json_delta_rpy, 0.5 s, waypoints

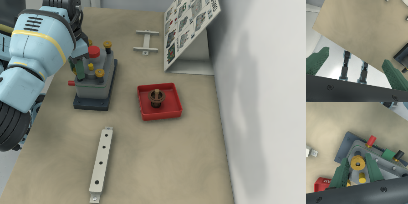R 345 -320 127, 1 0 -100, -31 95 -1, 34. L 471 82 233, 0 0 -100, 0 -100 0, 110. Base. Camera 337 -944 661, 26 61 -75, 94 -33 5

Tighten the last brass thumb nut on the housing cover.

{"right": {"position": {"x": -0.2, "y": -0.3, "z": -0.3}, "rotation": {"roll": 0.2, "pitch": -0.1, "yaw": -37.6}, "grip": 0.00}, "left": {"position": {"x": 0.1, "y": 0.0, "z": 0.1}}, "base": {"forward": 0.3, "left": -0.2, "turn_left": 0.0}}
